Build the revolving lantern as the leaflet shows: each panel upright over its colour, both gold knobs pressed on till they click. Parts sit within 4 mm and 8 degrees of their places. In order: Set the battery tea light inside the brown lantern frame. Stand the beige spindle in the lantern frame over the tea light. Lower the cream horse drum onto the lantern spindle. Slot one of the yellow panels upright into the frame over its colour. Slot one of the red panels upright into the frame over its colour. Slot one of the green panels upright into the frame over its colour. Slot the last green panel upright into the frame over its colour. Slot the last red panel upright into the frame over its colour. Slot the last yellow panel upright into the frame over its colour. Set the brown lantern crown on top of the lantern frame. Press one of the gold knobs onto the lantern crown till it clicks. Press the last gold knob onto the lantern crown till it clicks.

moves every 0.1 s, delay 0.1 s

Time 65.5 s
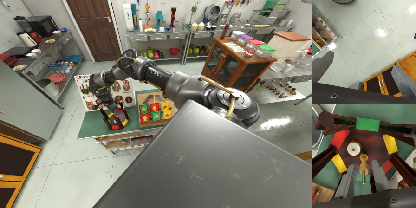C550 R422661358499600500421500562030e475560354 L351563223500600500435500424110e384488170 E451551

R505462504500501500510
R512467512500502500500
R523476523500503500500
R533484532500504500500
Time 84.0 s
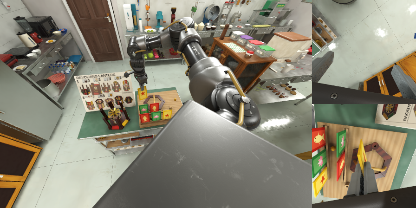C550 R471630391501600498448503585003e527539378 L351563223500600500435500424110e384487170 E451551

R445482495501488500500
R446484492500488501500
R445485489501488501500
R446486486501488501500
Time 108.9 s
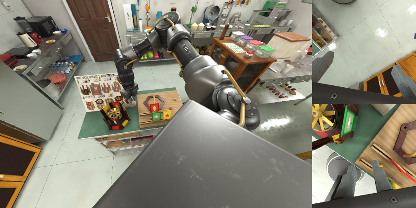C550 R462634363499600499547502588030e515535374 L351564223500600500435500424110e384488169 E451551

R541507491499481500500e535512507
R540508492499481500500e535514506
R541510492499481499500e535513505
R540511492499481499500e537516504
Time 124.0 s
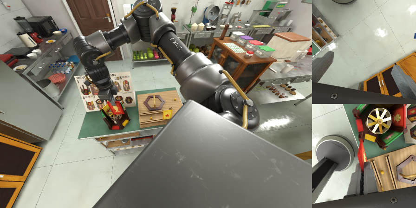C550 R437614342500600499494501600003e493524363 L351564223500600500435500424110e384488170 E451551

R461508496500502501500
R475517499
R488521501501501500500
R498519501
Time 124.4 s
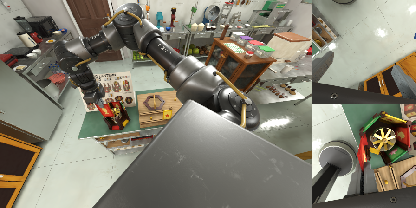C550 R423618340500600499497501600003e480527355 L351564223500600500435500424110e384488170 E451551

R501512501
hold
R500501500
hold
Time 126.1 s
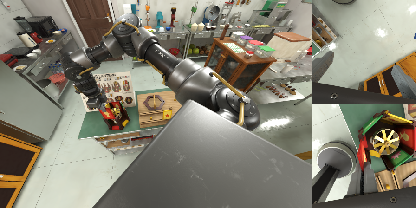C550 R423626340500600500497500600003e477533355 L351564223500600500435500424110e384488170 E451551

hold
R500501500
R500506500
R500514500
R500523500
R500530500
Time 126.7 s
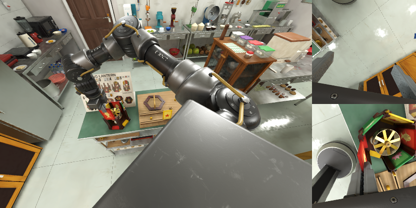C550 R423629340500600500497500600003e477535355 L351564223500600500435500424110e384488170 E451551

R500533500
R500533500
R501533500
R500531500501500501500
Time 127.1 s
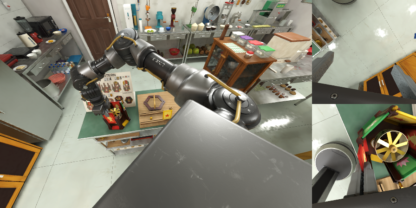C550 R423642340501600500497501600003e475544354 L351564223500600500435500424110e384488170 E451551

R500526500
R500520500
R500514500
R500509500
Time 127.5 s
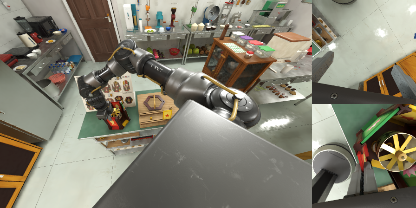C550 R423653340500600500497500600003e474552353 L351564223500600500435500424110e384488170 E451551

R500506500
R500504500500500500513
hold
hold
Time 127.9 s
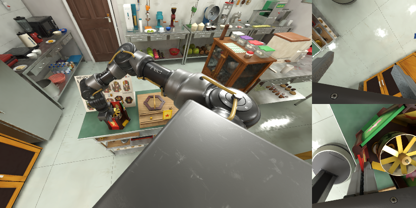C550 R423656340500600500497500600003e473554353 L351564223500600500435500424110e384488170 E451551

hold
R500499500
R500492500
R501483500e501486503
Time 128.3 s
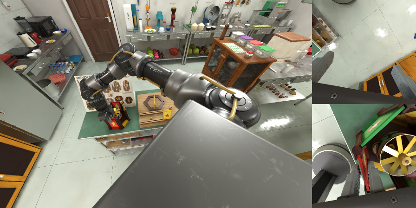C550 R423656340500600500497500600016e473554353 L351564223500600500435500424110e384488170 E451551

R504473500e506477506 Le500500500
R510468502500499500514
R525471504499499500500
R540479507499498500500
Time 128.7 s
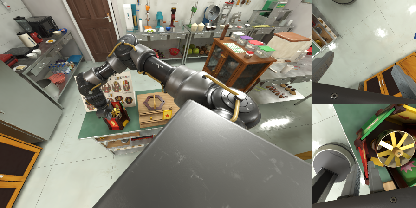C550 R424646340500600500497500600016e476547355 L351564223500600500435500424110e384488170 E451551

R550487510499498500500
R554492511499498500500
R555496511499498499500
R555497510499498499500
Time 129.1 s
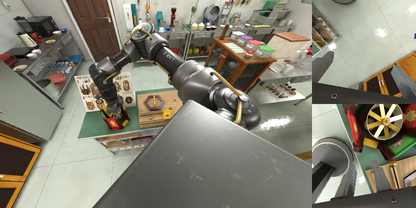C550 R443640344499600499494501600030e492541366 L351564223500600500435500424110e384488170 E451551

R554499509499498499500e546495518
R555501509499498499500
R555501510499497499500
R556502511
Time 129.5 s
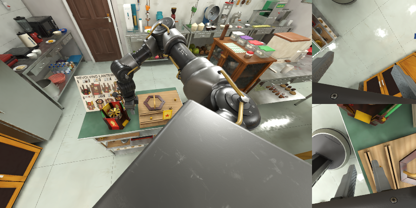C550 R465639348500600498491502600030e512539374 L351564223500600500435500424110e384488170 E451551

R556502511499498500500
R556503510499498500500
R555504509499498500500e561512501
R554504509499498499500e561514497
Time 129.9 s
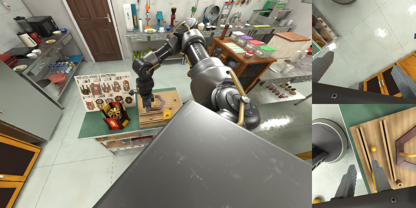C550 R488640352500600497488503599030e536541378 L351564223500600500435500424110e384488169 E451551

R553505510499498499500e562512493
R550507509500498499500e557510490
R544508508500498500500e550507488
R535509506e537507488
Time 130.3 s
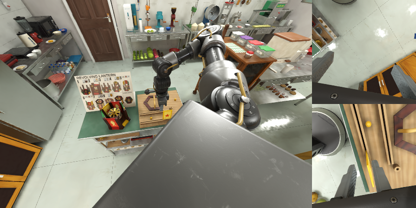C550 R510642357500600496485504599030e561546376 L351564223500600500435500424110e384488170 E451551

R522508504500499499500e522507493
R512508502e510508496
R504504501e505502498
R501502501500500500500
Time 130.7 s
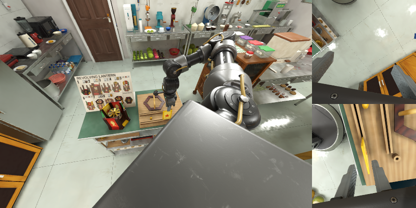C550 R520646358501600496483504598030e572549373 L351564223500600500435500424110e383488170 E451551

hold
R500500499
hold
R500501500
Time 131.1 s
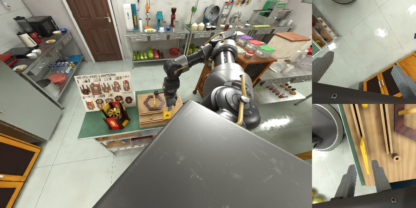C550 R521646359501600496483504598030e573549372 L351564223500600500435500424110e384488170 E451551

R500508501
R500516501e498510501 Le499500500
R500522500
R500525499
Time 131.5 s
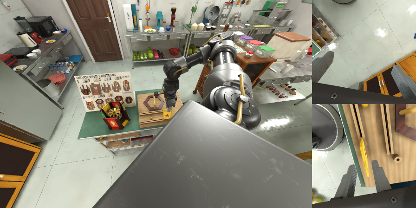C550 R521649359501600496483504598030e572551373 L351564223500600500435500424110e384488170 E451551

R500521500
R500514500
R500506499
R500502499
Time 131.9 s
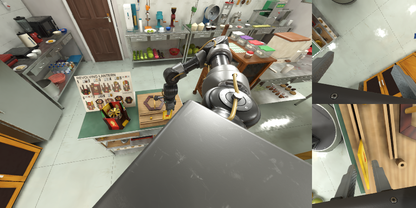C550 R521658359501600496483504598030e569555373 L351564223500600500435500424110e384488169 E451551

hold
R500500500500500500470
hold
hold
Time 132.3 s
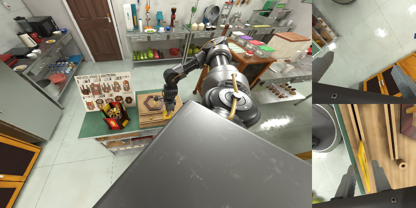C550 R521659359501600496483504598030e569555374 L351564223500600500435500424110e384488170 E451551

hold
hold
hold
hold
hold
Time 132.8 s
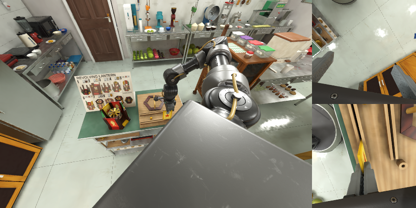C550 R521659359501600496483504598003e569555374 L351564223500600500435500424110e384488170 E451551

R500492500
R499483501500501500500
R497476501500504500500
R493475500500509500500
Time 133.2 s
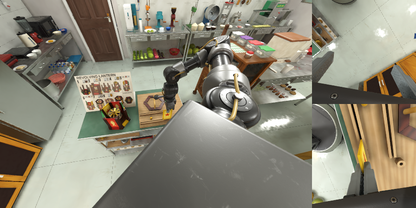C550 R521654359501600496484504599003e571554373 L351564223500600500435500424110e384488169 E451551

R487478498500514500500
R481481498500517500500
R478484498500518499500
R476485498500519500500
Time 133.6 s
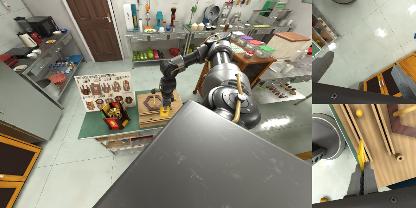C550 R514645358499600496505504600003e569550374 L351564223500600500435500424110e383488170 E451551

R476485497501520500500e475489506
R476486497501519500500
R476486497500519500500
R476487498500519500500
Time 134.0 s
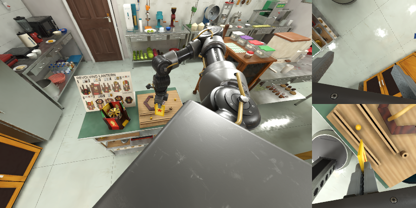C550 R505639357499600497532503595003e559546376 L351564223500600500435500424110e384488170 E451551

R475487498500519500500
R475488498500519500500
R475488497500519500500
R475488497501519500500
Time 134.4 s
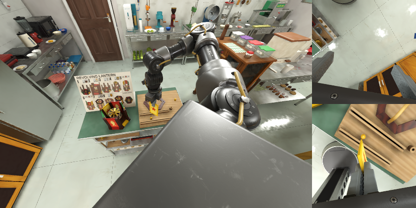C550 R494634356498600497556503582003e549543378 L351564223500600500435500424110e384488170 E451551

R475488497501519499500
R475488497500519499500e473489500
R475489497500519500500e473488498
R475490497500519500500e474484497
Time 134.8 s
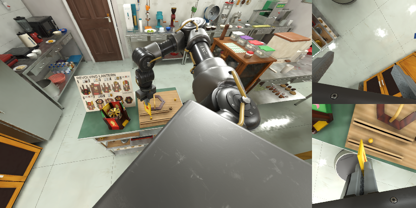C550 R484629355499600498577502564003e538540378 L351564223500600500435500424110e384489170 E451551

R475490498500519500500e474484496
R475489498500519500500e474487495
R474489497500519500500e475490495
R474490497501520500500
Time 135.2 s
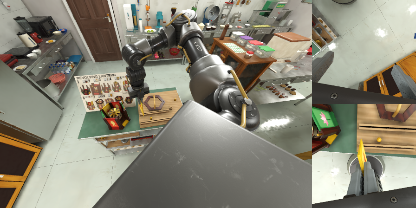C550 R474625354499600499591502541003e528534377 L351564223500600500435500424110e384488170 E451551

R475491497501519500500
R475491497500519500500
R474491497500519500500e476488492
R474492497500519500500e473485489
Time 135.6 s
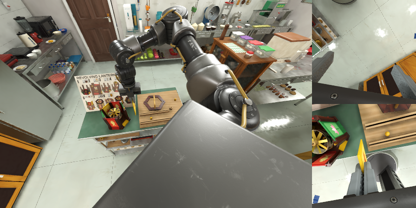C550 R463621353499600500599501513003e518531375 L351564223500600500435500424110e384488170 E451551

R473493498500519500500e474488489
R473493497500519500500
R474494497500519500500
R473495497500519500500
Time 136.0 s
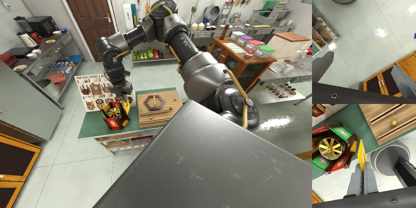C550 R452618352499600500599501486003e507526370 L351564223500600500435500424110e384488170 E451551

R473498497500519500500
R474501497500519500500
R480508498500516500500
R486513499500512500500
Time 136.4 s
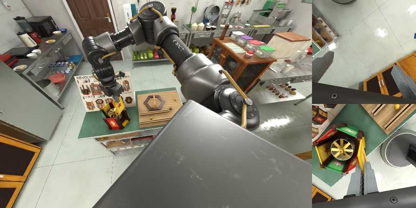C550 R441618350500600500592500460003e497527366 L351564223500600500435500424110e384488170 E451551

R493514499500507500500
R498510500
hold
hold
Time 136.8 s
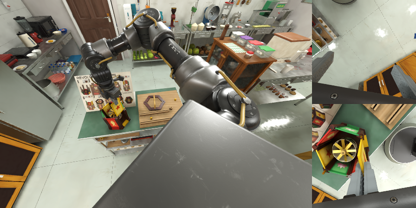C550 R438623350500600500588500452003e493531365 L351564223500600500435500424110e384488170 E451551

hold
hold
hold
R500502499
R500503498
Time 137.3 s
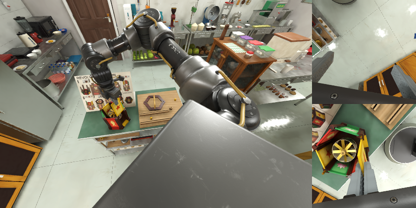C550 R438623350500600500588500452003e493531365 L351564223500600500435500424110e384488170 E451551

R501504498
R500504499
R500504500
R500504500
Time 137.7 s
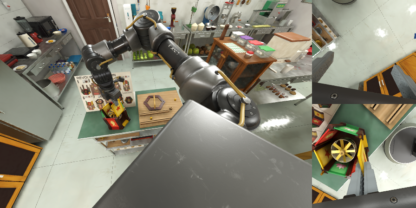C550 R438624349500600500588500452003e493532365 L351564223500600500435500424110e384488170 E451551

R500505500
R500505500
hold
hold
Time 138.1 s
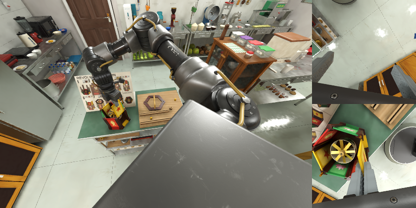C550 R438626349500600500588500452003e493534365 L351564223500600500435500424110e384488170 E451551

hold
R501506500
R501514500
R500524500
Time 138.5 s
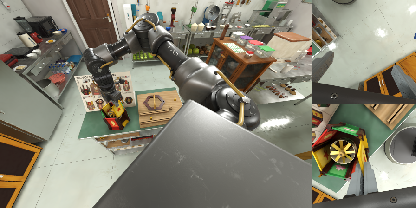C550 R438628350500600500588500452003e492534366 L351564223500600500435500424110e384488170 E451551

R500530500
R500533500e493519498
R500533500500500500500
R500532500
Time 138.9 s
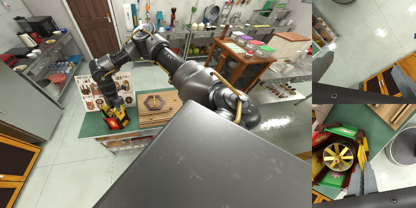C550 R438640349500600500588500452003e491542365 L351564223500600500435500424110e384488169 E451551

R501531500
R501527500
R501521500
R500514500
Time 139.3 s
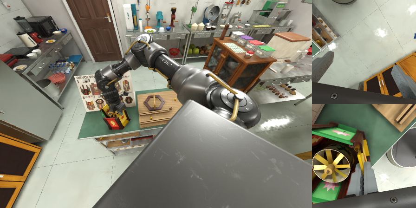C550 R439652350500600500588500452003e489550365 L351564223500600500435500424110e384488170 E451551

R500509500
R500505499
R500503499500500500513
hold
